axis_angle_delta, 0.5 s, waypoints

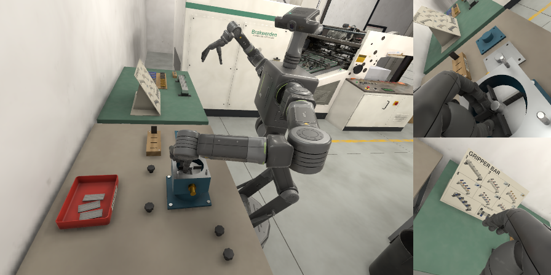R 331 -385 366, 0 0 -100, 100 0 0, 96, tips 15 -12 123, 21 106 124, 4 106 125, -13 107 122, -28 104 102. L 403 385 139, 0 -8 -100, -24 97 -7, 15, tips 15 -31 124, 24 -61 126, 7 -61 125, -10 -40 65, -21 -39 57. Base. Camera 373 945 641, -5 -84 -54, -99 -2 13

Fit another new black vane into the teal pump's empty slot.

right position: 0.0 0.0 0.0
left position: 0.0 0.0 1.0; gripper: 1.4; thumb: 0.0 -0.1 0.1; index: 0.0 0.0 0.0; middle: 0.0 0.0 0.0; ring: 0.0 0.0 0.0; little: 0.0 0.0 0.2
base: 0.0 0.0 0.0
